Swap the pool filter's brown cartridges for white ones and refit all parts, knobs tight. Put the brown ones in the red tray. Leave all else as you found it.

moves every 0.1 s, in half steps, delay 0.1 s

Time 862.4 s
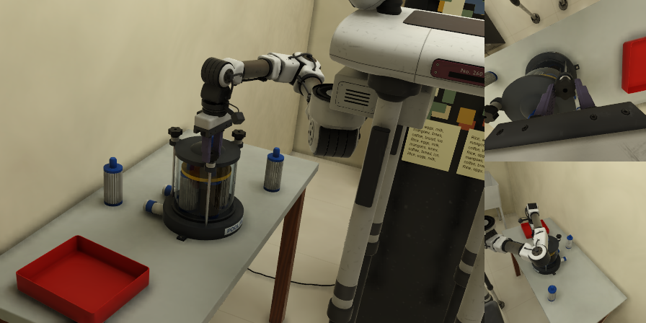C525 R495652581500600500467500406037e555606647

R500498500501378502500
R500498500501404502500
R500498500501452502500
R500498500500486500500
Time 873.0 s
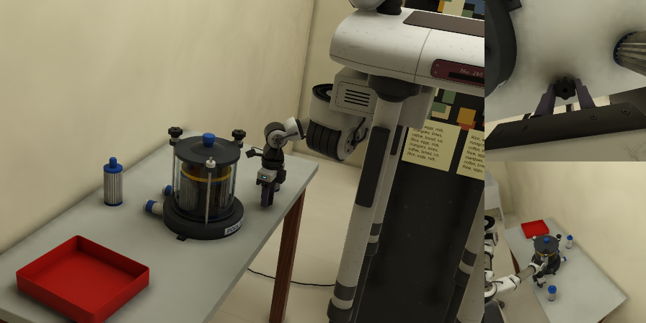C525 R540712630500600500544500590037e622614629

R500506500
hold
hold
R500502500500500500519
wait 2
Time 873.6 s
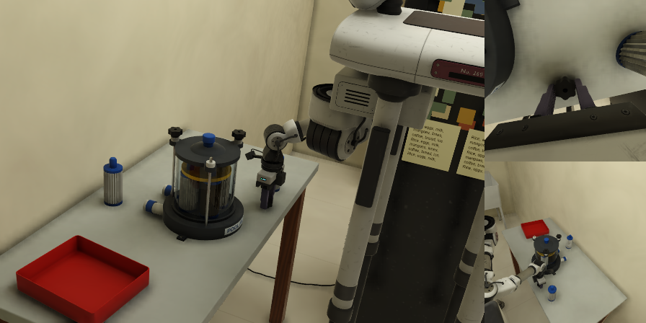C525 R540713630500600500544500590037e622615629

hold
hold
hold
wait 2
R500484500
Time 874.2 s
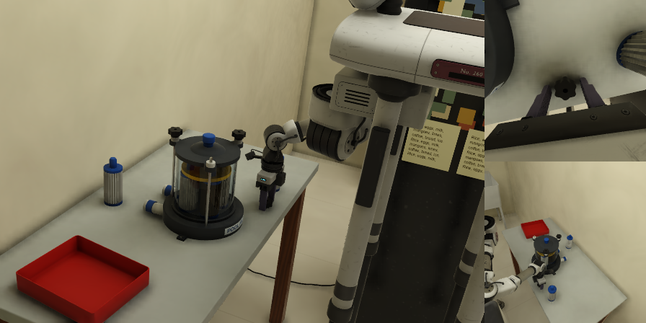C525 R540713630500600500544500590056e622615629

R500466500
R500440500
R500420500
R500406500
